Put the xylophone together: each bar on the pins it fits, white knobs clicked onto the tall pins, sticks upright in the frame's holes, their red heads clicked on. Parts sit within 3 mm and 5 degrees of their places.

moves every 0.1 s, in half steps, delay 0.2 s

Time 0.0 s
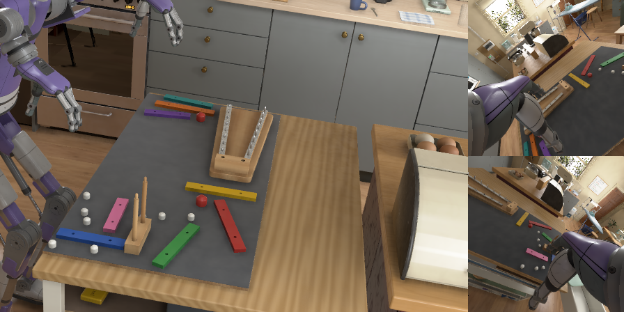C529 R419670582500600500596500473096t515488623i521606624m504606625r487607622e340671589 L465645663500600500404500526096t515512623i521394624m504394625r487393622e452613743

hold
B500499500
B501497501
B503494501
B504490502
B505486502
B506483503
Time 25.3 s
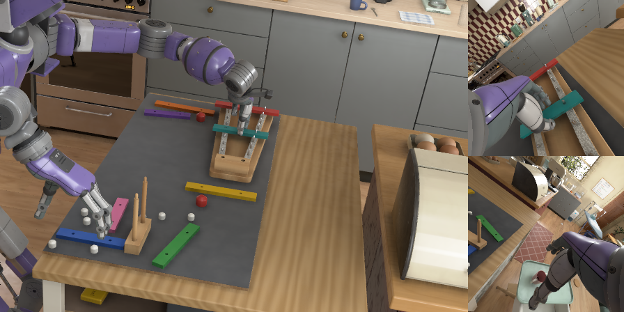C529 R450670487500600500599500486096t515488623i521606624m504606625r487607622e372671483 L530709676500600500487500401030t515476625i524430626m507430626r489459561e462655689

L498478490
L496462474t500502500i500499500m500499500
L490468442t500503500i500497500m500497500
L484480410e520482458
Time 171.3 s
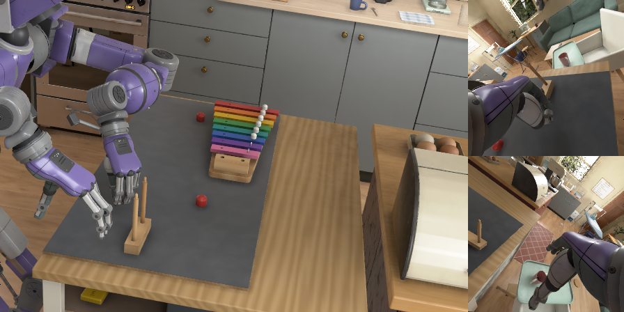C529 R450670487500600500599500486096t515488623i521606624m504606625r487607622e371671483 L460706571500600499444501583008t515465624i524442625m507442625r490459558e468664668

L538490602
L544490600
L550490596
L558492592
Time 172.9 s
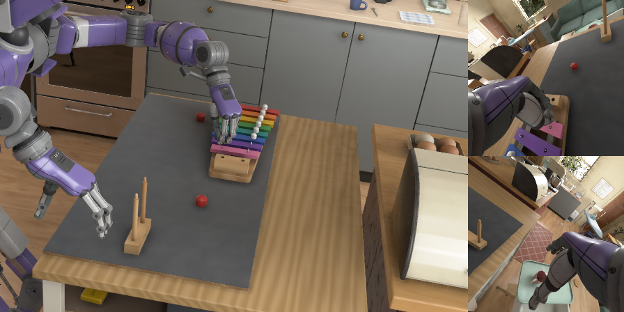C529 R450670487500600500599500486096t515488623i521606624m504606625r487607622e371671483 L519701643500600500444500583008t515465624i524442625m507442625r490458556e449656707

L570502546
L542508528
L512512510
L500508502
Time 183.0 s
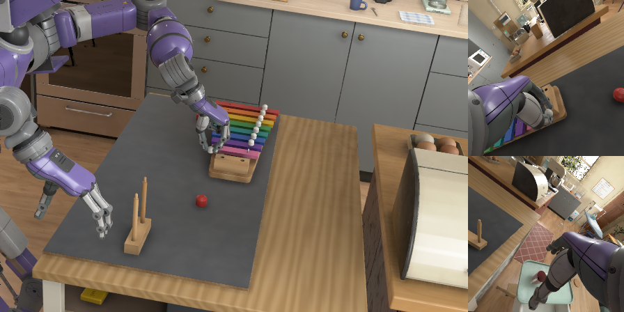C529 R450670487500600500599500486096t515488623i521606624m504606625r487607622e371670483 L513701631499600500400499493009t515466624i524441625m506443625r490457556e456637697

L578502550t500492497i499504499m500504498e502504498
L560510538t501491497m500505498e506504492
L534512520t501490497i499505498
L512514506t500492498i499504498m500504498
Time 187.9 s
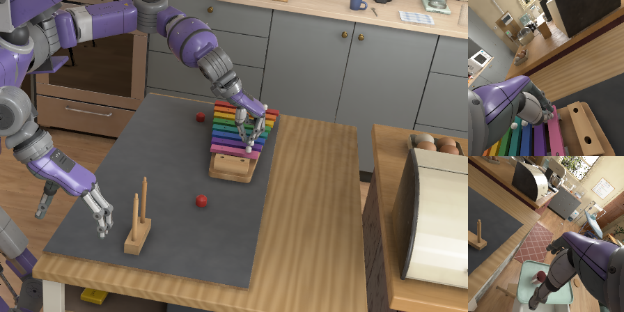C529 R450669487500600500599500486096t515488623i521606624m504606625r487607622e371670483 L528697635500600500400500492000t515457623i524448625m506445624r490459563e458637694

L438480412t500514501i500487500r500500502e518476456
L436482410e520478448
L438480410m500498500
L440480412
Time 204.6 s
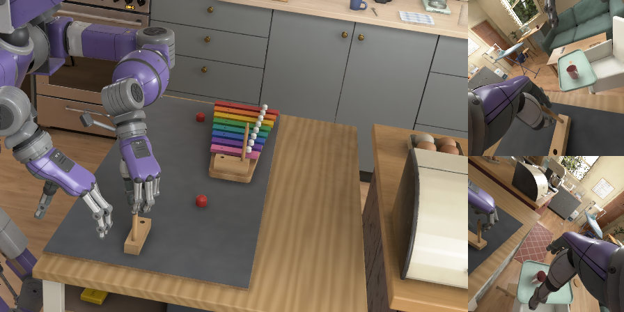C529 R450670487500600500599500486096t515488623i521606624m504606625r487607622e371671483 L471694539500600500443500582015t515467625i524439626m506436625r490460566e469643635

Lt500495499i500507499m500504500
Lt500495500i500506500m500505500
Lt500495500i500504500m500506500
L500498500t500498499i499501499m500501499r500500499
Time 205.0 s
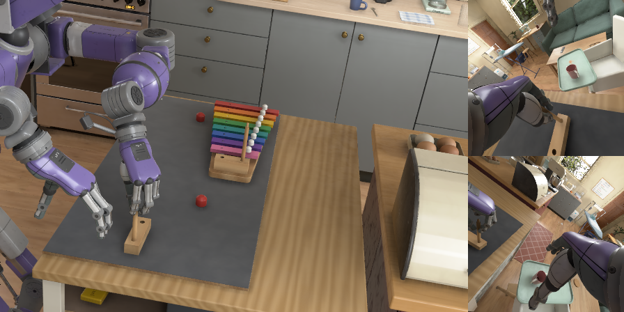C529 R450670487500600500599500486096t515488623i521606624m504606625r487607622e371671483 L471695539500600500443500582003t515462624i524447626m506441626r490460566e469643635

L500486500t501496498i499501499m500501498r500500497
L500470500t501494498m500504498
L500458500t500494499i500504500m500506499r500500497
L500456500r500500497
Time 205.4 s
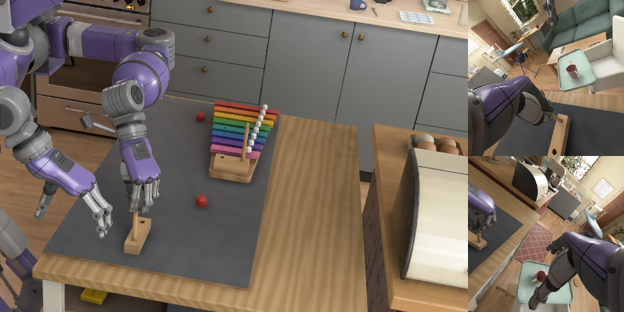C529 R450670487500600500599500486096t515488623i521606624m504606625r487607622e371671483 L471691539500600500443500582001t515461624i524448626m506442626r490460564e468642635

L500460500
L500466500
L500482500t500494498i499500500r500499499
hold
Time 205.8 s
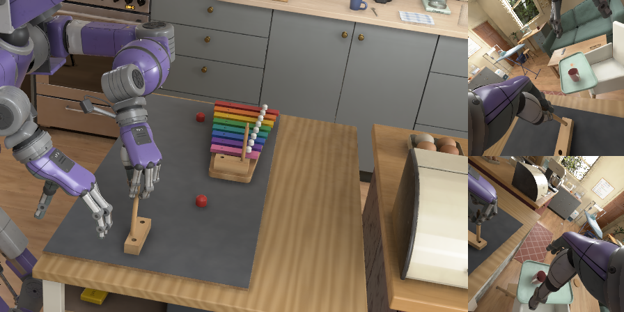C529 R450670487500600500599500486096t515488623i521606624m504606625r487607622e371671483 L471683539500600500443500582000t515461625i524451625m506443627r490460561e468638635

L500500500
hold
L502500504
L512498524500504500500e504492526
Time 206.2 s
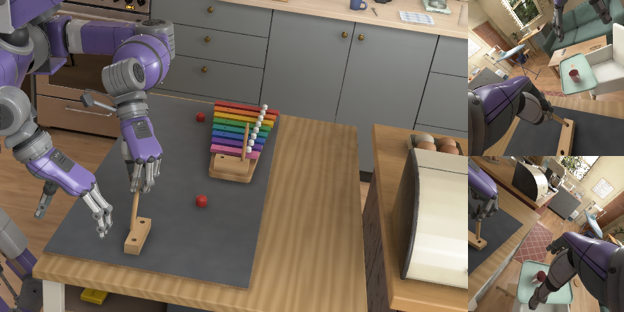C529 R450670487500600500599500486096t515488623i521606624m504606625r487607622e371671483 L471682539500600500443500582000t515460625i523450626m506443627r490459560e468637635

L526496550500508500500
L540494576500510500500
L548496594500512502500
L550492598500512502500
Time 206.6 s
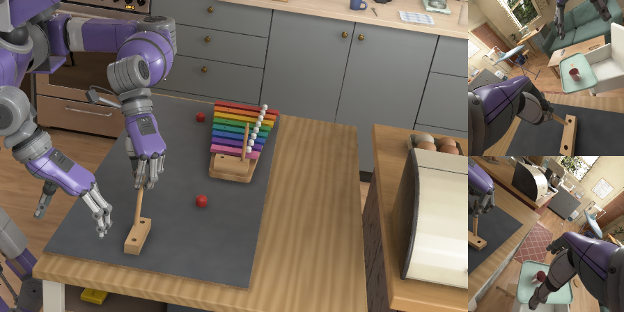C529 R450670487500600500599500486096t515488623i521606624m504606625r487607622e371670483 L477681549500600500447500585000t515460625i523450626m506443627r490459560e470637646

L550492596500514500500
L550492596500514500500t499494498m500506497e490508590
L550492596502512500500e486508582
L550492598502512500500e482510576
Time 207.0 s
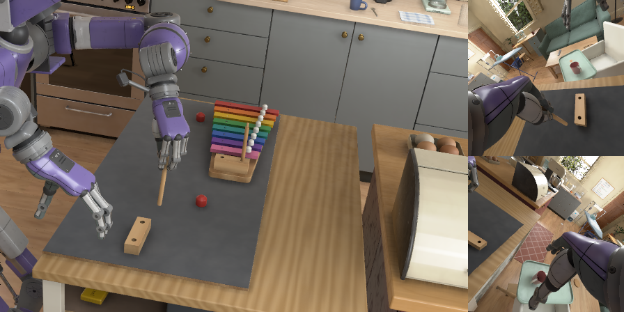C529 R450670487500600500599500486096t515488623i521606624m504606625r487607622e371671483 L488680571500600499456501590000t515460625i523450626m506443627r490459560e469640667

L550492596500514500500e478510572
L552492598500514500500
L550494596502512500500
L550494596502512500500
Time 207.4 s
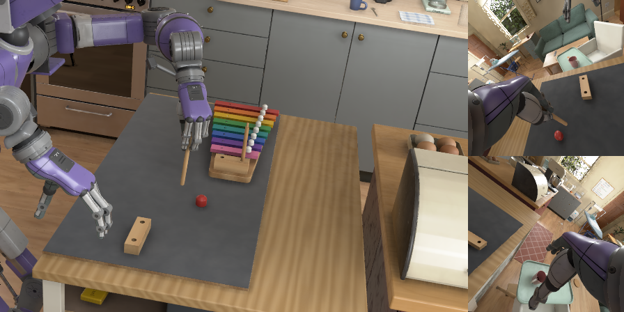C529 R450669487500600500599500486096t515488623i521606624m504606625r487607622e371671483 L497678590500600499464501593000t515460625i523450626m506443626r490459560e464643684

L552492596500514500500
L550492596500514500500
L548492594502512500500e488498522
L544494588502512500500e492494514
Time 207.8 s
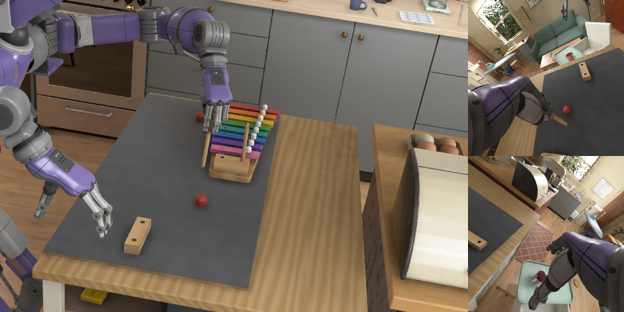C529 R450670487500600500599500486096t515488623i521606624m504606625r487607622e371671483 L508677611500600499474501596000t515460625i523450626m506443626r490459560e460646692

L538498574502510500500
L522516540502506500500
L508534514
L500526500
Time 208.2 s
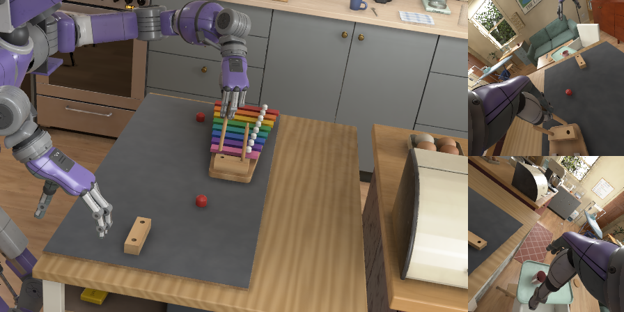C529 R450669487500600500599500486096t515488623i521606624m504606625r487607622e371671483 L517676628500600500481500598000t515460625i523450626m506443626r490459560e459647695

hold
hold
hold
L498500500498500496500
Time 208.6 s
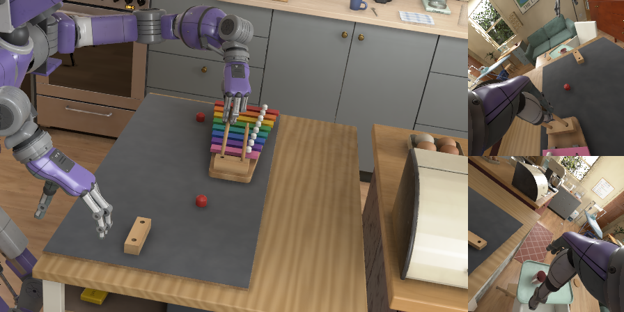C529 R450670487500600500599500486096t515488623i521606624m504606625r487607622e371671483 L517680629500600500482500598000t515460625i523450626m506443626r490459560e458648695

L496500502496500492500
L494502504496500492500
L494502504496500492500
hold
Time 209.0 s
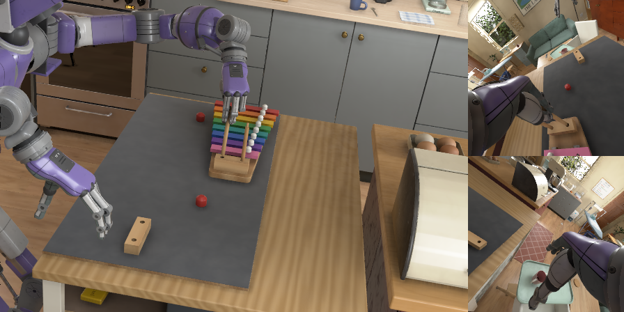C529 R450670487500600500599500486096t515488623i521606624m504606625r487607622e371671483 L517680629505600498482503598000t515460625i523450626m506443626r490459560e457649698

L498500500
hold
hold
hold
hold
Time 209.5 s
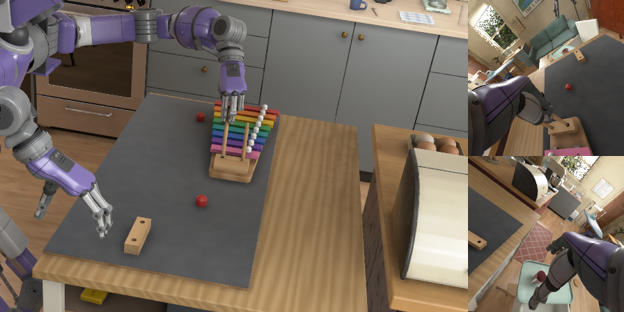C529 R450670487500600500599500486096t515488623i521606624m504606625r487607622e371671483 L516680629506600497482504598000t515460625i523450626m506443626r490459560e456649699

L500502500
L498506500
L498510502
L500510502
L500510500
L500512500
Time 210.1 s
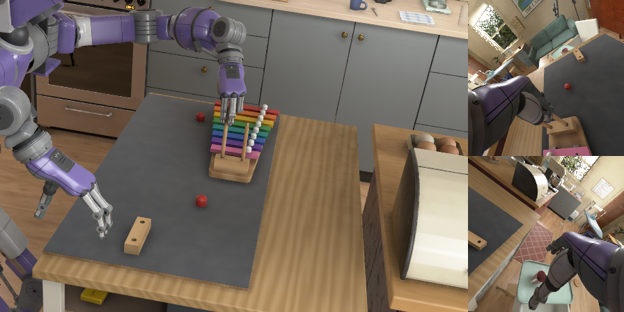C529 R450670487500600500599500486096t515488623i521606624m504606625r487607622e371671483 L516682630506600497482504598000t515460625i523450626m506443626r490459560e455650699

L500512500
L500512500
L500512500
L500512500
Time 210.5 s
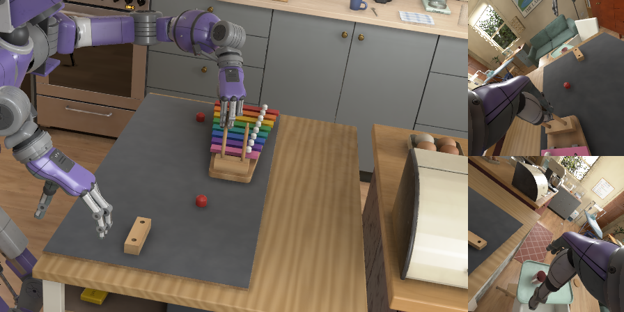C529 R450670487500600500599500486096t515488623i521606624m504606625r487607622e371671483 L516685630506600497482504598000t515460625i523450626m506443626r490459560e455651700

L500510500
L500510500
L500512500
L500512500
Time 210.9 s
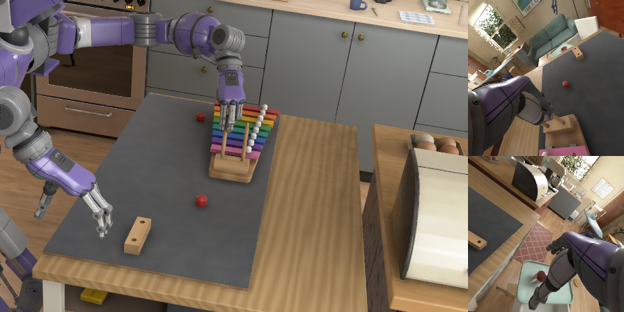C529 R450670487500600500599500486096t515488623i521606624m504606625r487607622e371671483 L516687630506600497482504598000t515460625i523450626m506443626r490459560e455653700

L500510500
hold
hold
L500500500
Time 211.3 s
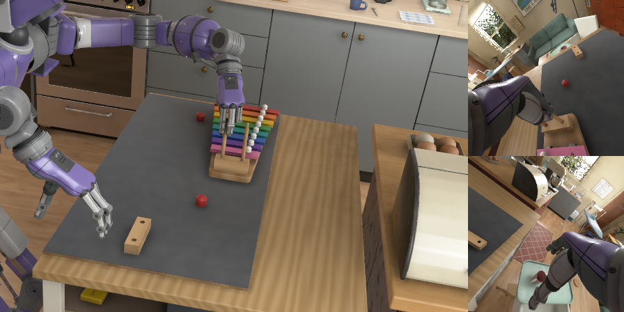C529 R450670487500600500599500486096t515488623i521606624m504606625r487607622e371671483 L516689630506600497482504598000t515460625i523450626m506443626r490459560e455654700

hold
Lt499496499m500504499
Lt500499500m500501500
Lt500501500i500499500m500499500
Lt500501500i500498500m500499499
Lt500502499i500497500m500498499
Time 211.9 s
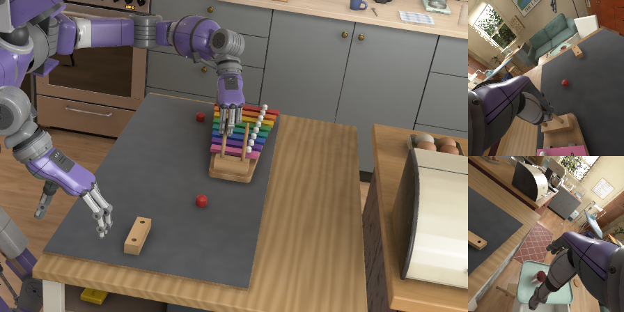C529 R450670487500600500599500486096t515488623i521606624m504606625r487607622e371671483 L516689630506600497482504598000t515461625i523450626m506442627r490459560e455654700

Lt500503500i500496501m500498500
Lt500506500i500490500m500494500r500500501
Lt500508500i500488500m500493499r500501503
Lm500497499r500501504
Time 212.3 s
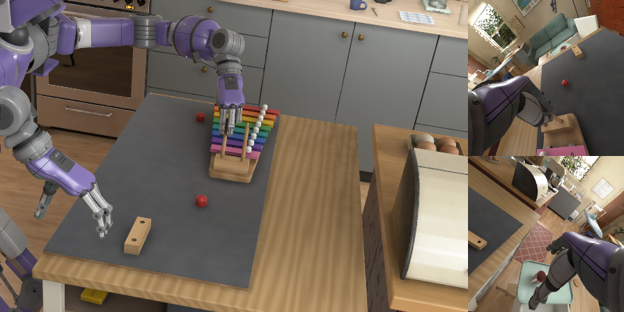C529 R450670487500600500599500486096t515488623i521606624m504606625r487607622e371671483 L516689630506600497482504598006t515464625i523446626m506439626r490459560e455654700

Li500496500r500501504
Lt500501500
Lm500501500
L500492500
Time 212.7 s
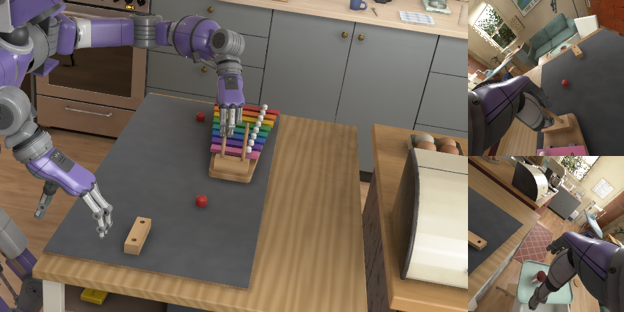C529 R450670487500600500599500486096t515488623i521606624m504606625r487607622e371671483 L516689630506600497482504598021t515471624i523436626m506435625r490460565e455654700

L498470498e502480500
L486450488t500503500i500497500m500497500
L462448468502500502500t500508500i500491500m500492500
L442460446
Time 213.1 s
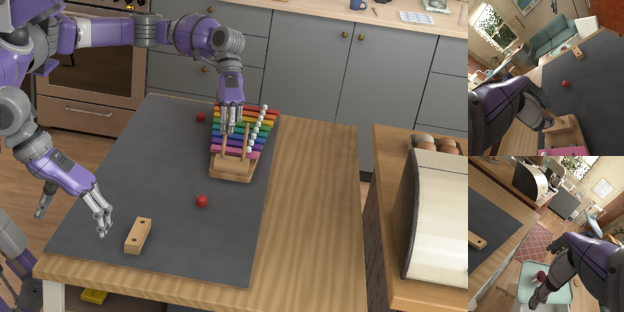C529 R450670487500600500599500486096t515488623i521606624m504606625r487607622e371671483 L516685629506600497482504598021t515471625i523436626m506435625r490460565e455650700

L434490432502500504500m500495500r500500501
L442516426
L464542422502500504500e522508468
L486562422502500504500e528514456
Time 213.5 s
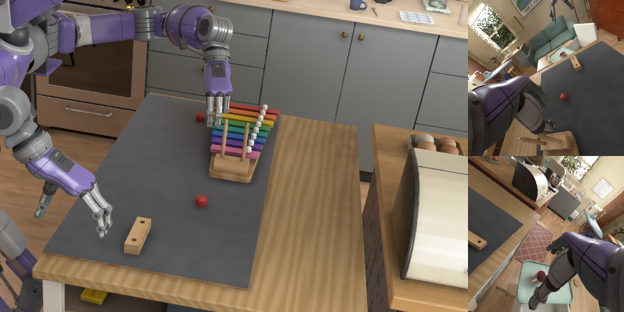C529 R450669487500600500599500486096t515488623i521606624m504606625r487607622e371671483 L504679617504600499482502598036t515479625i523427626m506427625r490460566e457649698

L506572426500500504500
L520574434500500504500
L524578436
L522574440
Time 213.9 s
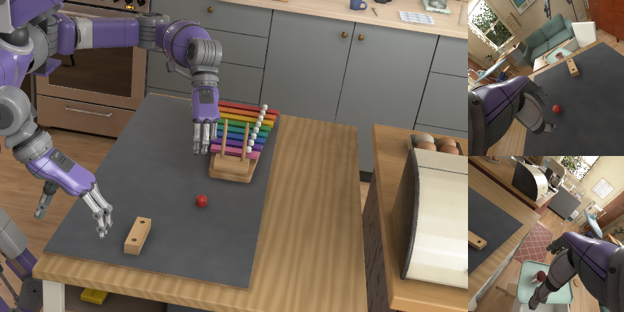C529 R450670487500600500599500486096t515488623i521606624m504606625r487607622e371671483 L502695599501600500482500598037t515479625i523427626m506427625r490460566e463653687

L516560458500500500500
L510542476
L504524490
Le502496498
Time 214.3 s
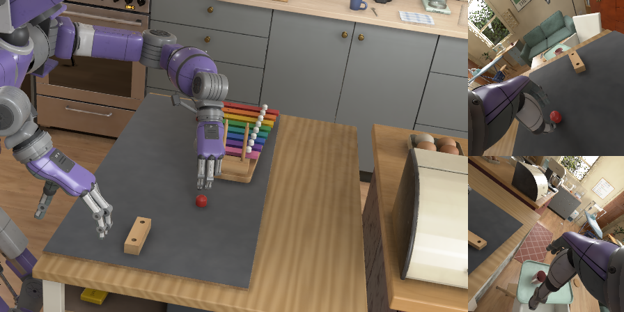C529 R450670487500600500599500486096t515488623i521606624m504606625r487607622e371671483 L505707590500600500482500598037t515479625i523427626m506427625r490460566e466660677

hold
hold
L500514500
L502528500t500495500i500504500m500503500
